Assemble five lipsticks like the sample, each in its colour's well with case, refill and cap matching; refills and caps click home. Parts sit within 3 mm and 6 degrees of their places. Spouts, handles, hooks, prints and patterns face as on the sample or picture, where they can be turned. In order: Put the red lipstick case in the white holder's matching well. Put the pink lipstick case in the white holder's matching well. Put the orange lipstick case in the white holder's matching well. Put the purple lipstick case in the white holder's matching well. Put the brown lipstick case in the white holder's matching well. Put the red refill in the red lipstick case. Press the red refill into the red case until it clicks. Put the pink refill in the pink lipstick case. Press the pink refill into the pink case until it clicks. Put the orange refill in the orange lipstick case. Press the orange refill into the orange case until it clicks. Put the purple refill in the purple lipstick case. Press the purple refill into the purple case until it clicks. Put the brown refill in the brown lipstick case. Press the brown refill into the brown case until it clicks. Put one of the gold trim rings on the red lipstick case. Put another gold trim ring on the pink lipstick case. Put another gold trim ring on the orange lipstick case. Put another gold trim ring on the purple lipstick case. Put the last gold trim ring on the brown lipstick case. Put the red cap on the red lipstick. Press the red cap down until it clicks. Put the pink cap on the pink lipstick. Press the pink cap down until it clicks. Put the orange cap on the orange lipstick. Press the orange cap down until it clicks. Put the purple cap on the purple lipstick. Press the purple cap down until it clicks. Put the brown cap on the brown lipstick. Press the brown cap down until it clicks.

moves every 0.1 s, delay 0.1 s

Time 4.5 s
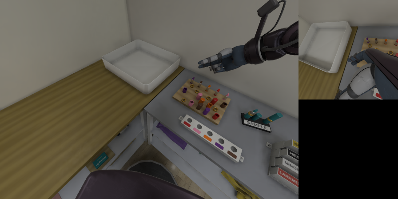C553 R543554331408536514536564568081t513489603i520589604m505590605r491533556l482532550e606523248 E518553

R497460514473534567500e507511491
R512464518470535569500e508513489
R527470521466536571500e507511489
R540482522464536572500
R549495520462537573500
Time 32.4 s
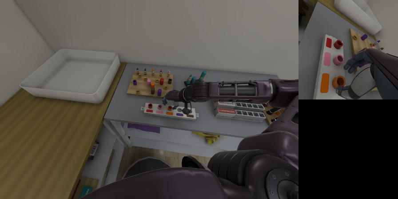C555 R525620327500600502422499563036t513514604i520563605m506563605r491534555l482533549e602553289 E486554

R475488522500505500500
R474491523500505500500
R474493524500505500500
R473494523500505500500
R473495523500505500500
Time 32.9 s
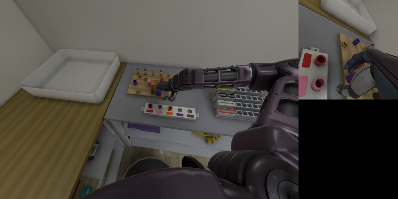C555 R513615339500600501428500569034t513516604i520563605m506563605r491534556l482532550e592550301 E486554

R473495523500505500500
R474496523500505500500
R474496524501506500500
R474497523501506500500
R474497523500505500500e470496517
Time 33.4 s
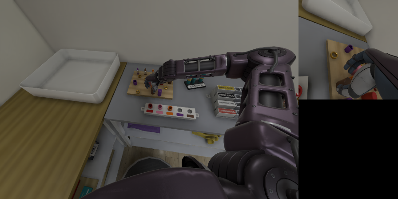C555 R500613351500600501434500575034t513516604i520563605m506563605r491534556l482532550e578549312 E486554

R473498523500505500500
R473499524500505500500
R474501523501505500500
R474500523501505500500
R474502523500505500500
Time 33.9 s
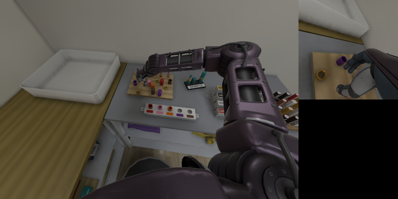C555 R488613363501600500441500581034t513516604i520563605m506563605r491534556l482532550e563549320 E486554

R474504523500505500500
R476507520501505501500
R482508514
R489509508501502500500
hold
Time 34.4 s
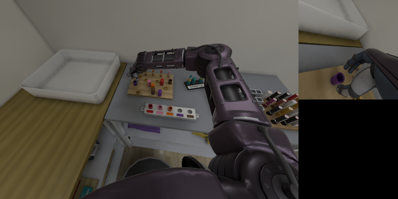C555 R477617372500600500447500585034t513516604i520563605m506563605r491534556l482532550e549553324 E486554

hold
R500500499
R500500499500500500500
hold
R499499499
R499502499e499499500
R499507499e498501500
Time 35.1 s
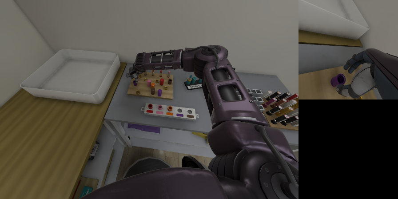C555 R476618373500600500447500585034t513516604i520563605m506563605r491534556l482532550e547554324 E486554

R499512499
R499513499
R500509499
hold
hold
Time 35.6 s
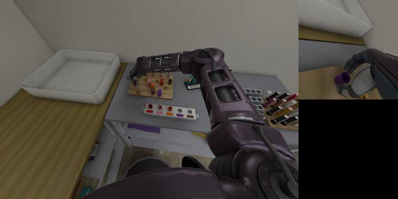C555 R476623373500600500447500585034t513516604i520563605m506563605r491534556l482532550e546556324 E486554

hold
Rt500504500i500495500m500495500
hold
Ri500495500m500494500
Rt499503500i500495500m500494500
Rt499503500i500495500m500494500
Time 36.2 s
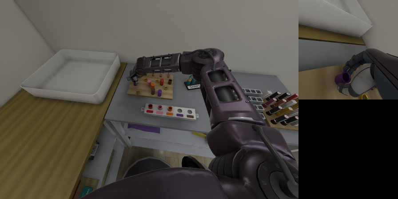C555 R476623373500600500447500585026t513520604i520558605m506558605r491534556l482532550e546557324 E486554

Rt500504500i500495500m500494500
Rt500499500i500494500m500499500
Rt500501500i500499500m500498499
R499500499t501508498i499498499m500496498r500500499l500500499
Rt501513497i499497498m499495498r500500497l501500498
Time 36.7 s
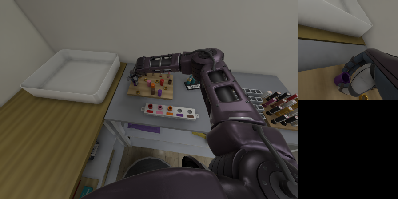C555 R476623373500600500447500585020t512519605i520552606m506553606r491534556l482532550e546556324 E486554

R499498499t501511497
R500493498t501510498i499494498m500495498l501500498
R503486496r500500498l501500498
R511478490500498500500m500494498r500500498l500500498
R520474483500496500500t500510498r500500498l500500498
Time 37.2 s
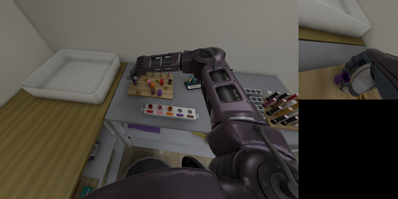C555 R477621373500600500447500585018t513522604i520553605m505552605r491534553l483533547e547555324 E486554

R532476474500495500500t501511497r500500498l500500498
R539482469500494500500t501513497r500500498e549485485
R543488466500493500500t501514496i499493498r500501498l500501498e552488480
R544492464499493500500m500494497r500501498e552493476
R544497464499493500500e551497472
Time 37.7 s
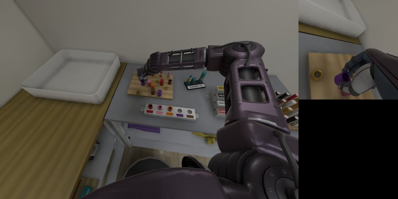C555 R492611361500600501440499580017t513522604i520553605m505551605r492534549l482533545e567548319 E486554

R544498464499493499500r500501498l500501499
R544501464499493499500
R544502464499493500500
R544505464499493500500
R545507464500492500500
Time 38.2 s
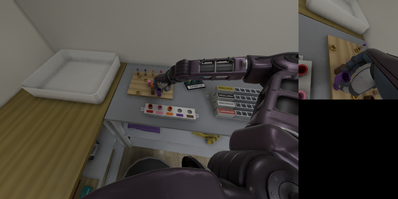C555 R514610344500600500431500573017t513523604i520553605m505551605r492535547l482534543e591548303 E486554

R544509465500492499500
R542513467499493499500
R536516471499494500500
R528518477499496500500
R518517485500497500500
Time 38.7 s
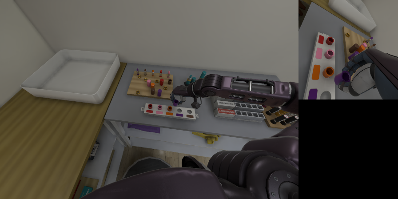C555 R535615328500600500423500564017t513523604i520553605m505551605r492535547l482534543e607554278 E486554

R508513493
R502507498
R500502500
hold
hold
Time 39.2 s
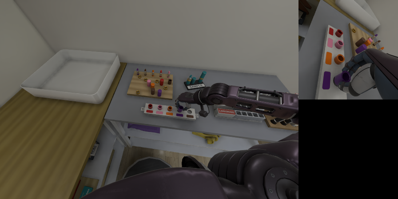C555 R540621323500600500421500562017t513523604i520553605m505551605r492535547l482534543e610555272 E486554

hold
R499500500500500499500
R499501501
R498503502
R498505501
R499506500
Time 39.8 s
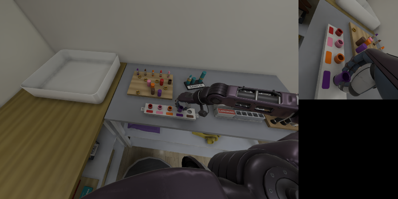C555 R540621324500600500421500562017t513523604i520553605m505551605r492535547l482534543e609555273 E486554

R499506499
R499506499
R499506500
R500506500
R499506500
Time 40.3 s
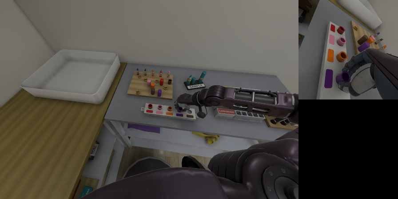C555 R540625324500600500421500562017t513523604i520553605m505551605r492535547l482534543e609555274 E486554

R499504499
hold
hold
Rt500512497m500495498r500501500l500501500
Rt500505499i499497499m500498499
Rt500499500i500501500m500501500r500499500l500499500
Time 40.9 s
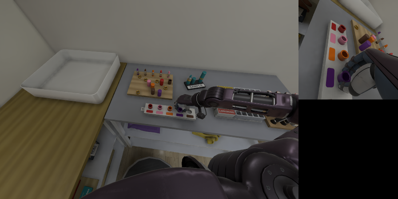C555 R540626324500600500421500562017t512523604i520553605m505551605r492535547l482535543e609556275 E486554

Rt500497500i500503500m500502500r500499500l500499500
Rt500496500i500504500m500504500
Rt500493500i500509500m500510500r500500501l501499502
Rt501496500i500507500m500510500r500499505l501499503
Ri500506500m500506500l501499505
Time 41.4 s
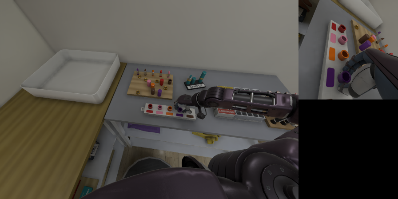C555 R540626324500600500421500562027t512518604i520558605m506557605r492535547l482534543e609556275 E486554

hold
R499496501i500501500r500500502l500500503
R499490502i500499500r500500502l500500502
R497483510500502500500
R495478522500505500500r500500502l500500501
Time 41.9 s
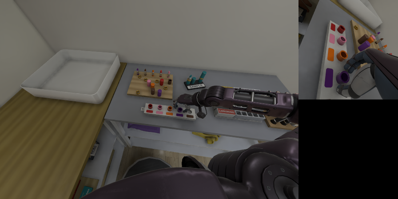C555 R540624324500600500421500562035t513516604i520563605m506563605r492534553l482533549e609555274 E486554

R493478537500507500500l500500501
R491482548500509500500
R490488555500511500500
R490492557500512500500
R490496557500511500500e473492538
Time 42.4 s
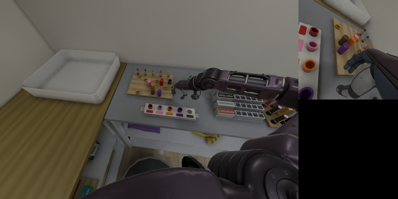C555 R538615343500600500430500571034t513516604i520562605m506563605r492534555l482533550e603553286 E486554

R490499557501511500500
R491501553501511500500
R492505548501510500500
R494508535501507499500
R496509522501504499500
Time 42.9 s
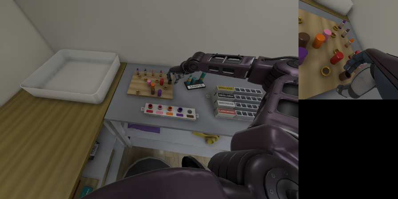C555 R533615369499600499444501583034t513516604i520562605m506563605r492534555l482533550e590551303 E486554

R498506509501502500500
R500502503501501500500
hold
hold
hold
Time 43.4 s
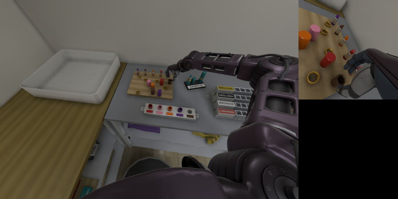C555 R533617375500600500447500585034t513516604i520562605m506563605r492534555l482533550e586552307 E486554

R499502499
R499505499
R499509499
R500511499
R500510499
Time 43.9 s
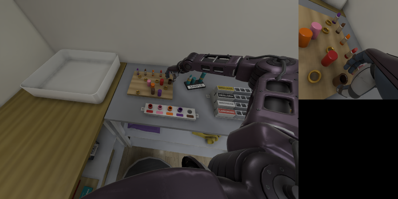C555 R532620375500600500447500585034t513516604i520562605m506563605r492534555l482533550e585553308 E486554

R500507499
R499503499
hold
hold
Rt500504500i500495500m500495500
hold
